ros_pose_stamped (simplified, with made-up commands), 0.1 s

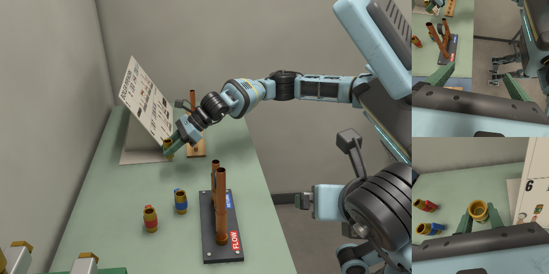R 766 -202 103, 76 24 -60, 29 -96 -1, 32. L 418 288 309, -8 -74 -66, -99 10 0, 110. Base. Camera 620 707 698, 2 -86 -52, -100 0 -3
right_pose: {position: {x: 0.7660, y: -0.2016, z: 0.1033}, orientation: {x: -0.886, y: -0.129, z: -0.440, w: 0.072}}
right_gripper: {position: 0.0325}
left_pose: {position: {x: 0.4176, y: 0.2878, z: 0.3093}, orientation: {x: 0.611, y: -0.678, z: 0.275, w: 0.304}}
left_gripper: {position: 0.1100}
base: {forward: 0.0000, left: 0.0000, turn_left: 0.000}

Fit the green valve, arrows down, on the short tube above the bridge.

right_pose: {position: {x: 0.7434, y: -0.1774, z: 0.1457}, orientation: {x: -0.884, y: -0.151, z: -0.436, w: 0.078}}
right_gripper: {position: 0.0000}
left_pose: {position: {x: 0.4175, y: 0.2880, z: 0.3093}, orientation: {x: 0.611, y: -0.678, z: 0.275, w: 0.304}}
base: {forward: 0.0001, left: -0.0002, turn_left: 0.000}
